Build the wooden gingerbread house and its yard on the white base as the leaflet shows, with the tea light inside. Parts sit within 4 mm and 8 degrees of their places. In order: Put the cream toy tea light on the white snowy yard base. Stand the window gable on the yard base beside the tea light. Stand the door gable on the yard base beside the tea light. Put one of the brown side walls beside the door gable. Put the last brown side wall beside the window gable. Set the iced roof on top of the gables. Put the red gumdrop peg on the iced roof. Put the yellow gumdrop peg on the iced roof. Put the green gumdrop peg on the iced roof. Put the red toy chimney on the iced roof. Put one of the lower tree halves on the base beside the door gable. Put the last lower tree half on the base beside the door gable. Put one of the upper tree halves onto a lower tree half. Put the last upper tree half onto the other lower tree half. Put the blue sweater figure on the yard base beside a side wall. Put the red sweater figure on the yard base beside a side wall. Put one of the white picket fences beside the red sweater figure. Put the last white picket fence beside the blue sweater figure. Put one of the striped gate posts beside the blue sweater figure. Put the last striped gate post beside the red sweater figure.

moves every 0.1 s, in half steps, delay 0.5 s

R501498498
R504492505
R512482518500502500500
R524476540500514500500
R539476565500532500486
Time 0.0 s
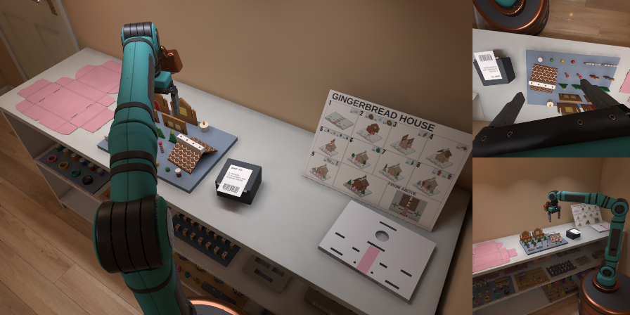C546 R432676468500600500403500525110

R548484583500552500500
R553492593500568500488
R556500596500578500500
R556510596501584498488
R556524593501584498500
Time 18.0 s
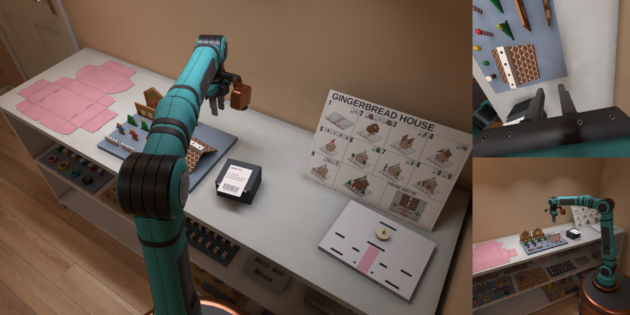C546 R469701500501600499555500583027

R420516569
R443520549
R467518528
hold
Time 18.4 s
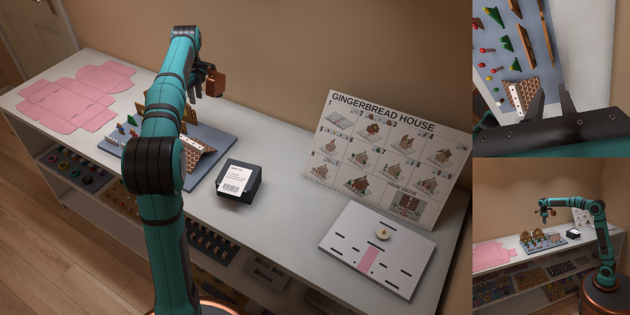C546 R451701516501600500554500584027

hold
hold
R501498498
hold
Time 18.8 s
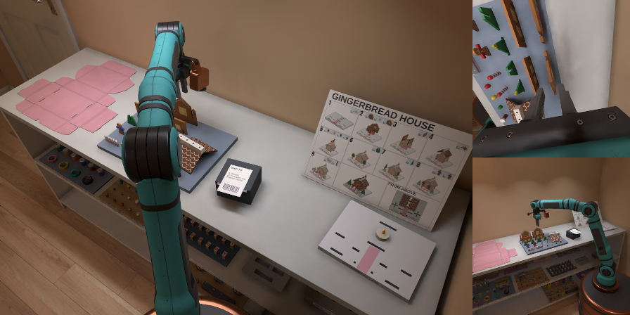C546 R438704527501600500553500585027

hold
hold
R504498498
R505498496
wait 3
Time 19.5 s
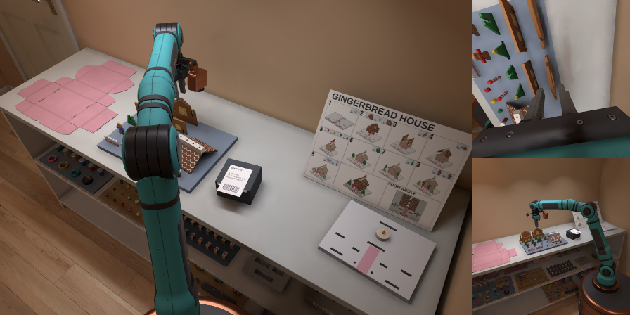C546 R437706528500600500553500585027

hold
R502510497
R502526497
R502544497
R501554498
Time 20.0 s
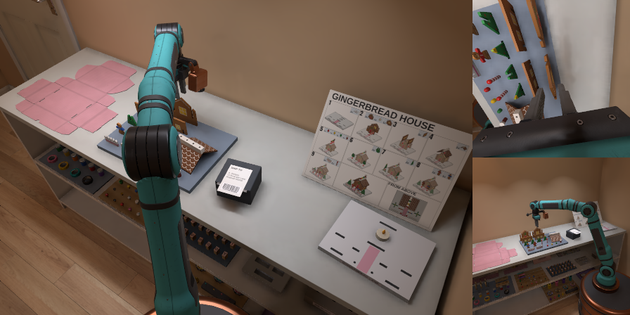C546 R437706528500600500553500585027

R501552498
R501540498
R502524497
hold
hold
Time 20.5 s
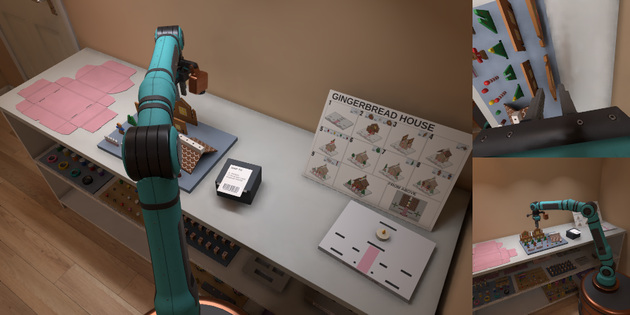C546 R437709528500600500553500585027

R499498497500500500473
hold
hold
hold
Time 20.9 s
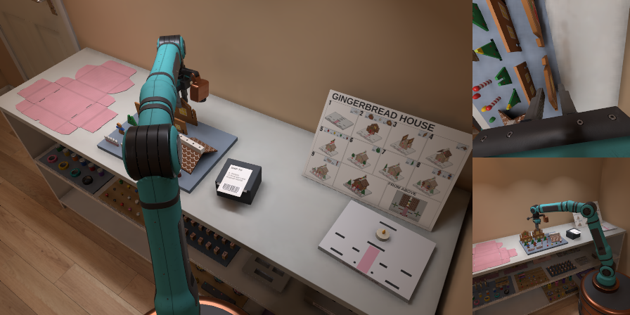C546 R437717528500600500553500585027

hold
hold
R502480497
R505464496
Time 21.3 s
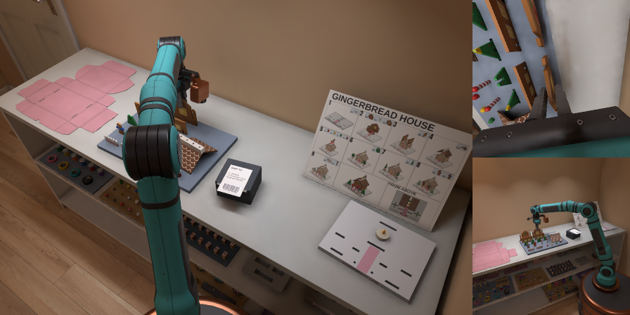C546 R437717528500600500553500585006

R512450489
R526448479
R551454460
R576460440500502500500
R602468419
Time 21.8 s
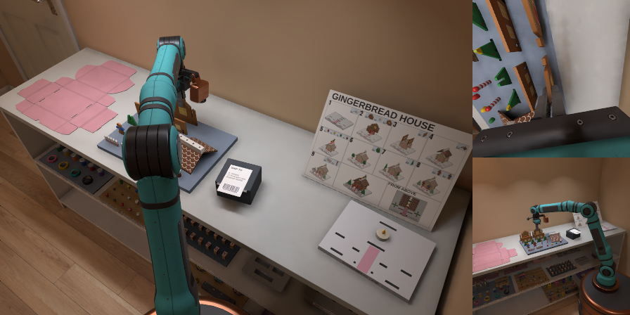C546 R437716528500600500553500585005

R620474407500504500500
R629482398
R632486396
R634490395500502500500
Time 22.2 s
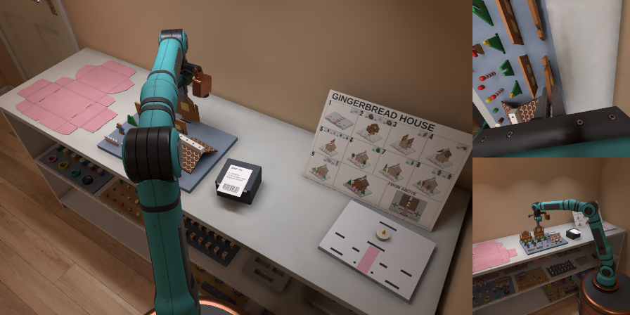C546 R444709523500600500553500585005

R634494395
R634496395499504497500
R634496395
R634496395499504497500
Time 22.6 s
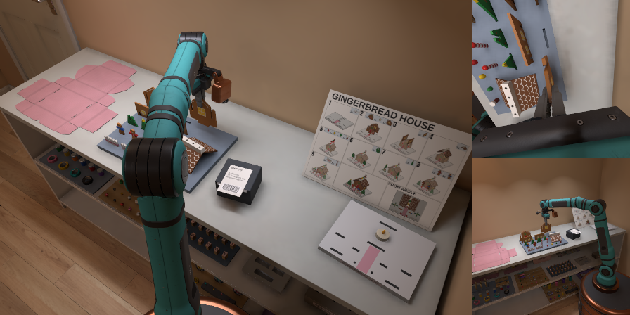C546 R463705508500600500555500584005

R634496395
R634498395
R634498395498502499500
R634498395
